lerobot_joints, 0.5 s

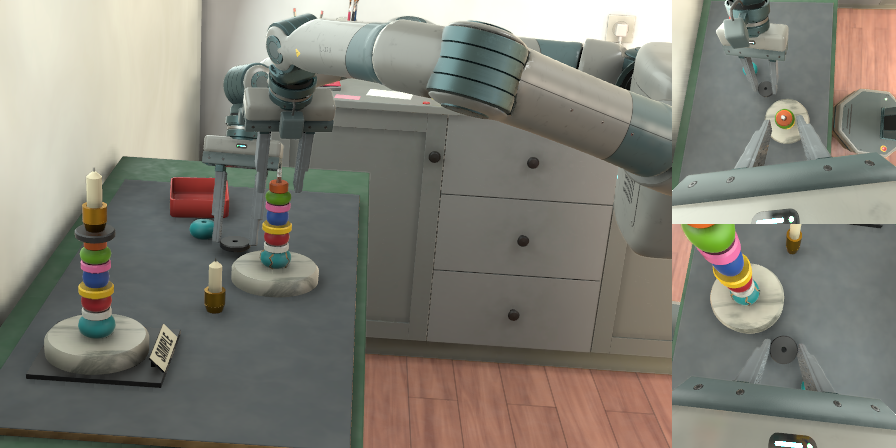R joints 94 12 -102 58 -64 67 -50, 763 16 42, 0 39 -92, 100 -1 0, 50. L joints 117 34 -114 90 122 -62 153, 680 122 182, 11 -37 -92, -96 -27 0, 47. Torso joints 627. Camera 487 1752 743, 6 -93 -36, -99 -8 6
{"right_j1.pos": 93.6, "right_j2.pos": 12.0, "right_j3.pos": -101.9, "right_j4.pos": 57.5, "right_j5.pos": -63.6, "right_j6.pos": 66.5, "right_j7.pos": -49.6, "right_grip.pos": 39, "left_j1.pos": 116.7, "left_j2.pos": 34.1, "left_j3.pos": -113.9, "left_j4.pos": 90.4, "left_j5.pos": 121.8, "left_j6.pos": -61.7, "left_j7.pos": 152.9, "left_grip.pos": 37, "t1.pos": 626.8}

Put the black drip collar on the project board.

{"right_j1.pos": 92.7, "right_j2.pos": 12.1, "right_j3.pos": -102.1, "right_j4.pos": 57.6, "right_j5.pos": -64.2, "right_j6.pos": 65.6, "right_j7.pos": -49.8, "right_grip.pos": 35, "left_j1.pos": 116.2, "left_j2.pos": 32.6, "left_j3.pos": -113.4, "left_j4.pos": 89.7, "left_j5.pos": 121.8, "left_j6.pos": -61.0, "left_j7.pos": 153.7, "left_grip.pos": 37, "t1.pos": 626.9}
